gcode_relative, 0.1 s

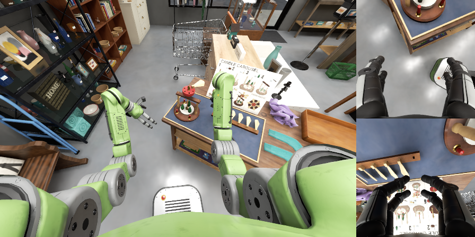R 603 -325 169, 32 -30 -90, 69 72 1, 23, tips 18 -19 147, 18 20 147, -18 19 147, -18 -19 146. L 560 143 128, 19 -42 -89, -88 -47 3, 126, tips 18 74 147, 18 -74 147, -18 -74 147, -18 74 147. Base. Camera 106 -7 737, 57 -6 -82, -10 -100 0

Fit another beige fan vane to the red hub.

T1 G91 G1 X-4.9 Y-13.5 Z-16.0 A-0.2 B-0.2 C1.9 S22.5
